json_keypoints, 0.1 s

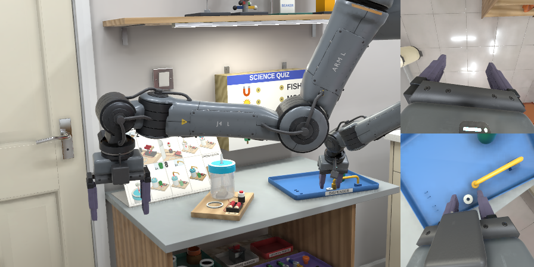R 235 -506 38, 17 -45 -87, -93 -36 0, 46. L 526 394 229, 11 -12 -99, -78 -63 -1, 94. Base. Camera -10 1195 570, 39 -90 -20, -92 -39 -4
{"right": {"points": [214.5, -451.9, 143.4, 266.1, -494.4, 38.4, 204.3, -518.1, 38.4]}, "left": {"points": [512.4, 408.1, 346.9, 481.8, 358.0, 227.7, 570.2, 429.9, 229.3]}, "base": [0.0, 0.0, 0.000]}

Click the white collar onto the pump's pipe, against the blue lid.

{"right": {"points": [214.4, -454.3, 134.8, 247.4, -503.8, 29.8, 223.0, -513.2, 29.8]}, "left": {"points": [512.7, 407.8, 346.8, 482.0, 357.6, 227.7, 570.5, 429.5, 229.2]}, "base": [0.1, 0.1, 0.000]}
